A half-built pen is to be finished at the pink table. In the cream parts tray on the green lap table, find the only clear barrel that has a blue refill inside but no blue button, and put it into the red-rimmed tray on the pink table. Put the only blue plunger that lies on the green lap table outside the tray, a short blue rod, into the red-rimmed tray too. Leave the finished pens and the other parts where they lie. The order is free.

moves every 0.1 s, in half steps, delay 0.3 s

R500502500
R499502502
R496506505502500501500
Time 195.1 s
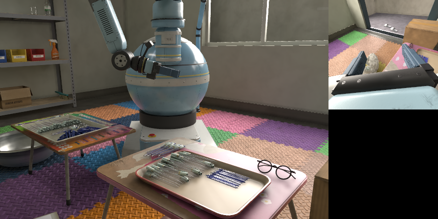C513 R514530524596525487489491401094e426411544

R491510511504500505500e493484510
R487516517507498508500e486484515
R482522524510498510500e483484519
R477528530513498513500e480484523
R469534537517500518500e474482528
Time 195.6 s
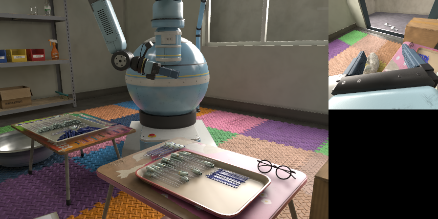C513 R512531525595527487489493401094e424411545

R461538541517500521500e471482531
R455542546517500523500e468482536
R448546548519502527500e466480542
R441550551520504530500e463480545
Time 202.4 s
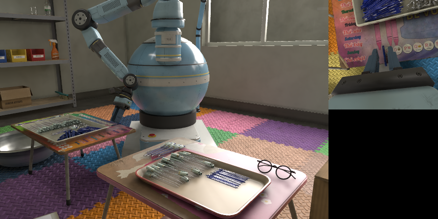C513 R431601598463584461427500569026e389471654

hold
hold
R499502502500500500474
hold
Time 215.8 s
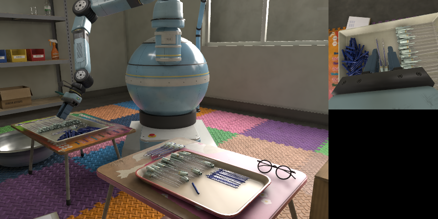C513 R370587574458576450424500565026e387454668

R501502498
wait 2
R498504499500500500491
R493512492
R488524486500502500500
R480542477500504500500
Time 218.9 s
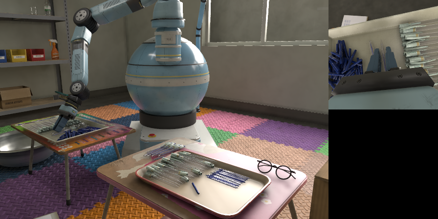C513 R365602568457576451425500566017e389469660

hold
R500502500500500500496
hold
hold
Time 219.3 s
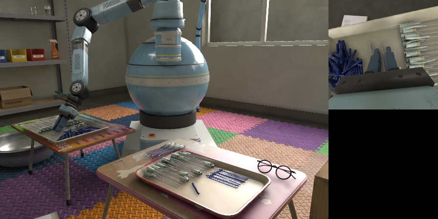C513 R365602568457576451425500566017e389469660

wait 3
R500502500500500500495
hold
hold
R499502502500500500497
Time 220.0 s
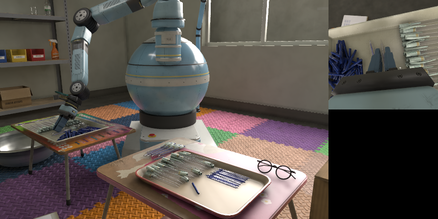C513 R365602568457576451425500566013e389469660

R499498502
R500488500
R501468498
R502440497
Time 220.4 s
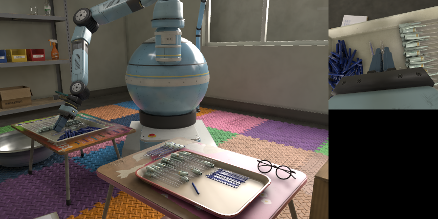C513 R365601568457576451425500566009e389468660

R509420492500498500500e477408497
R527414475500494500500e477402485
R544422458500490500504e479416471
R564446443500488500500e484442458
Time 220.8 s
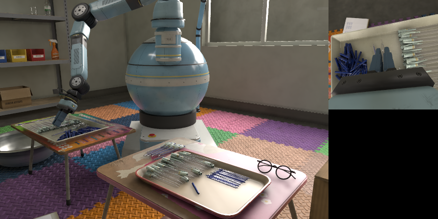C513 R366590567457576451425500566010e386457661

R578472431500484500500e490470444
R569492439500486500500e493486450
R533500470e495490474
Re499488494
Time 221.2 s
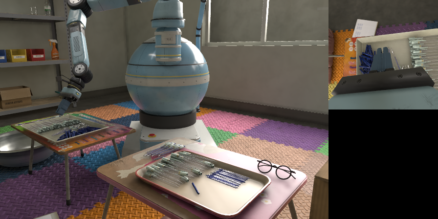C513 R378577556462576448419500559004e383447652

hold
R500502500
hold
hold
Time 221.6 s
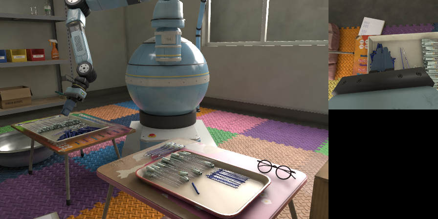C513 R383577552463576447418500557004e382447648

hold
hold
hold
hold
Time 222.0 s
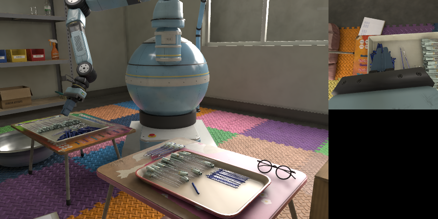C513 R383577552463576447418500557004e382447648

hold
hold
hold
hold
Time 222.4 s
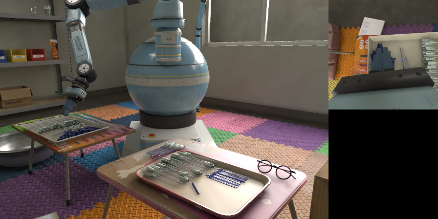C513 R383577552463576447418500557004e382448648

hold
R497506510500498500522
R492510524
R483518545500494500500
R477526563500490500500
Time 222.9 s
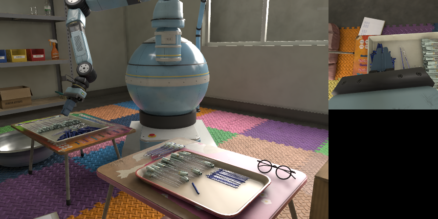C513 R383577552463576446417500556004e382448648

R472530577500488500500
R472532577498486499500
R475528569498488499500
R479522557500490500500
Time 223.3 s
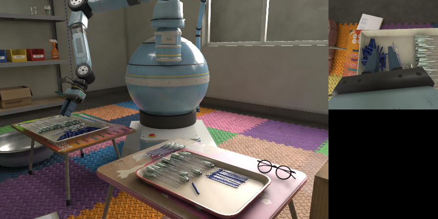C513 R378582565467576444414500551026e385450662

R486516537
R490510523500498500500
R496506509
hold
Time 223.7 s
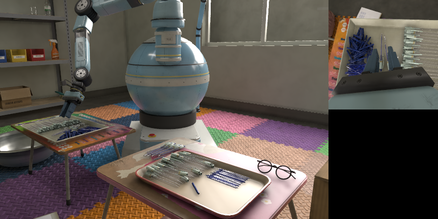C513 R374586577471576442411500545026e389454675

R500502500
hold
R498504499500500500491
R496512492
R491524483
R486542472
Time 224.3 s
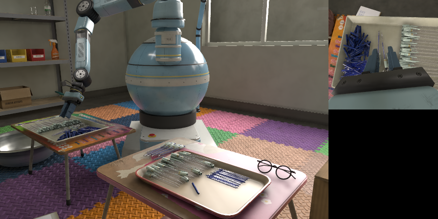C513 R373587578471576442410500545026e389454677

R484554468e496532459
R488552476e499530469
R494542488
R497530498
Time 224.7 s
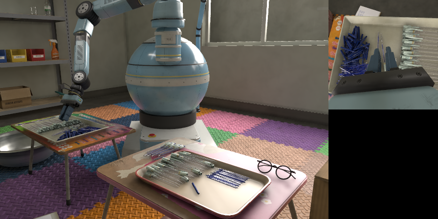C513 R371593574471576442410500544017e389461671

R500522500
R500512500
R500506500
hold
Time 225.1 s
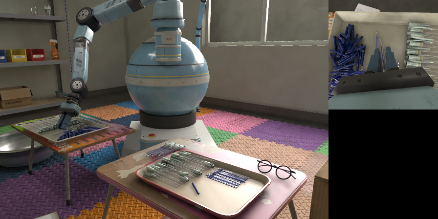C513 R370601571471576442410500544017e391468669

hold
R500502500500500500491
hold
hold
hold
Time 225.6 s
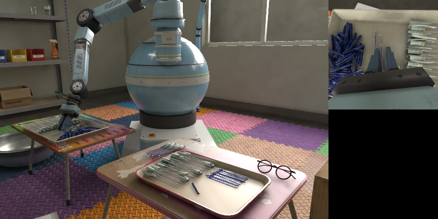C513 R370602571471576442410500545017e391469669

hold
hold
R500500500500500500497
R500490500
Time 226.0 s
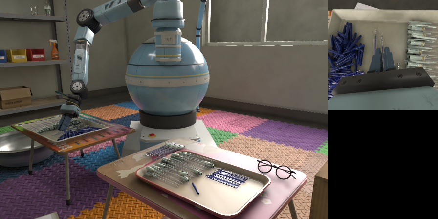C513 R370602571471576442410500545010e391469669

R500474500
R501446498
R508422493
R524412478500496500500
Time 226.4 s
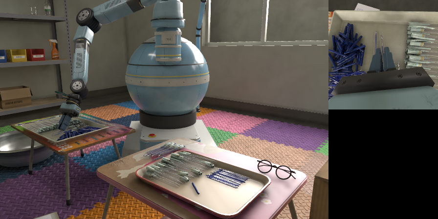C513 R370600571471576442410500545010e391468669

R543418460500490500500
R561442443500488500500e477426445
R577468433500488500500
R584488423500486500500
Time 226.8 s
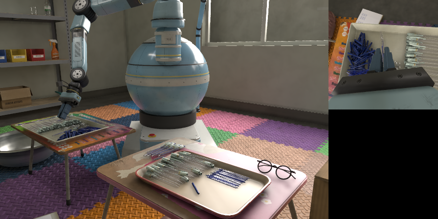C513 R375581567473576441409500542010e385449666

R585498422500486500500
R587502423498486499500
R586504424498486499500
R586502424500486500500e499494406
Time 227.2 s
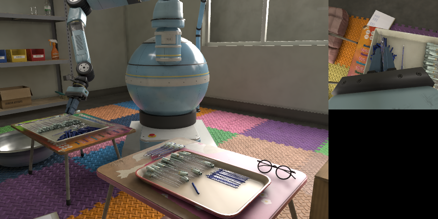C513 R392577551478576439406500533010e382445650

R586502424500486500500e501492400
R586502424500488500500e506496404
R584502423500488500500
R586502424500488500500
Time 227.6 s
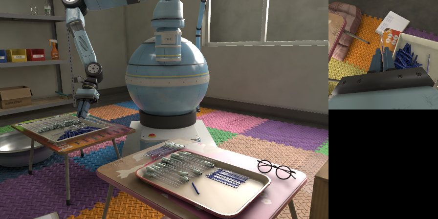C513 R410577535485576437403500523010e382448631

R586502424500488500500
R586502424500490500500
R583502425500490500500
R584502426500490500500
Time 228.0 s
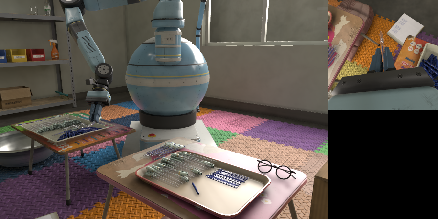C513 R428577518491576436401500514010e386451611

R586502424500492500500e537496402
R586502424500492500500e541496403
R584502423498492499500e543496407
R583500425498492499500e548496411
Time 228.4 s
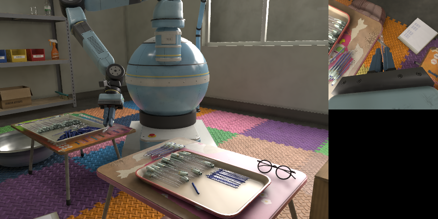C513 R446577502495576435400500508010e393454590

R584502426500494500500e552494412
R584502426500494500500e556496414
R586502424500494500500e560496418
R584500426500494500500
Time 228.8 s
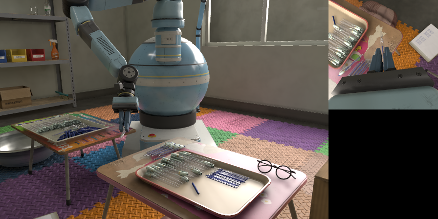C513 R464578486499576435400500502010e403455571

R586500424500494500500
R583500425500494500500
R583500425500494500500
R583500425
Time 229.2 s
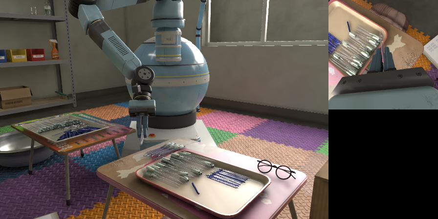C513 R482578470502576435400500498010e417457554

R584502426500496500500
R584502426500494500500
R584502426497494500500
R584508426497494500500
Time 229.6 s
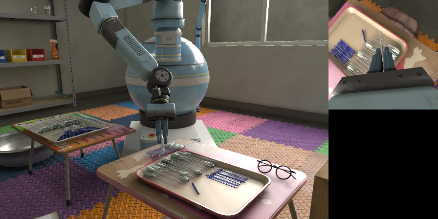C513 R500578453504576436400500494010e434458539

R583518428500494500500
R577536433500494500500
R569554439500492500500
R552570455
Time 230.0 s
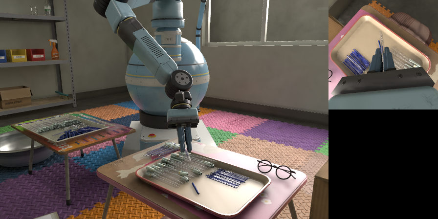C513 R516579439506576435400500490010e449459531

R536576470498496499500
R517568485
R505550494499498502500
R501532498
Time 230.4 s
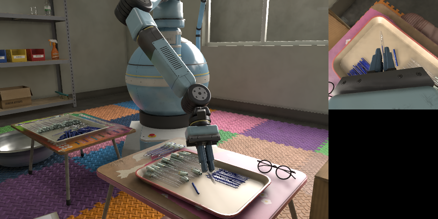C513 R530593427510576436401500485010e474472525

R499524502500500500500
R499514502
hold
hold
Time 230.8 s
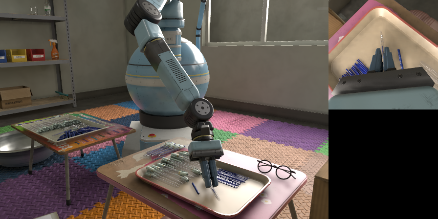C513 R531601426510576436401500485010e479479526

hold
R500500500500500500523
hold
hold
hold
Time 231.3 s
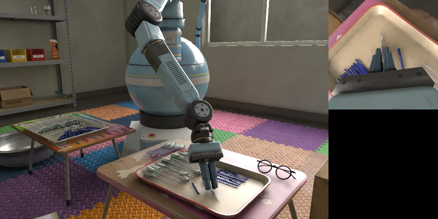C513 R531602426510576436401500485010e479480526

hold
hold
R500496500
R500488500
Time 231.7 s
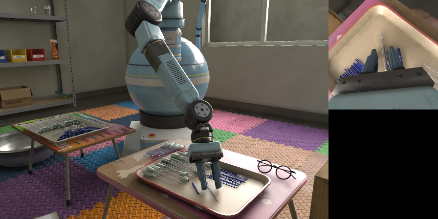C513 R531602426510576436401500485033e479480526

R500470503
R498446509
R495430524
R492424544
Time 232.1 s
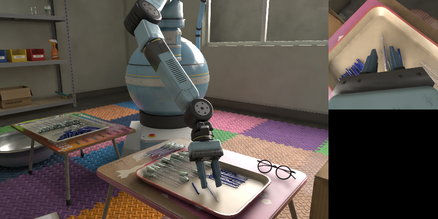C513 R531600426510576436401500485033e478479526

R489426560
R489430567
R490438563
R491446554
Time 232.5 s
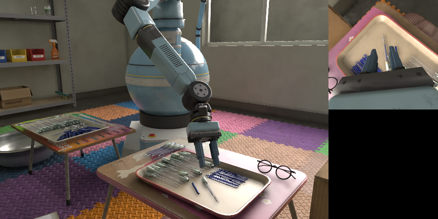C513 R530583435510576436401500485033e463464525

R493460542
R497474528
R498488516
hold
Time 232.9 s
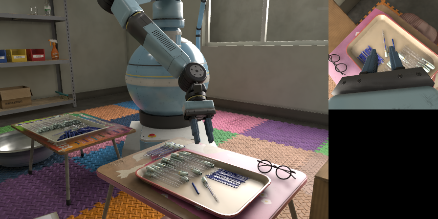C513 R528571446510576436401500485033e452454528

hold
hold
hold
hold
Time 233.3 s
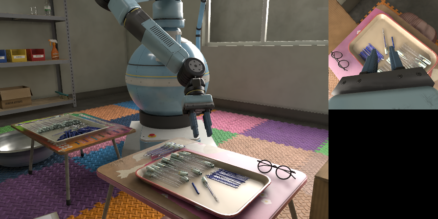C513 R527569448510576436401500485033e450453528

hold
hold
hold
hold
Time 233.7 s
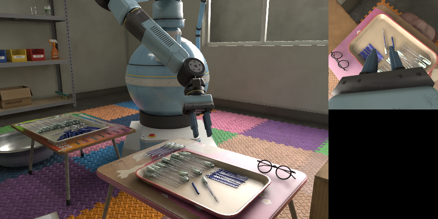C513 R527569448510576436401500485033e450453528

hold
hold
hold
hold
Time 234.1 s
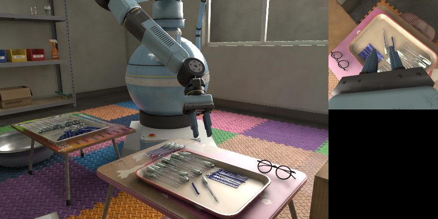C513 R527569448510576436401500485033e450453528

done
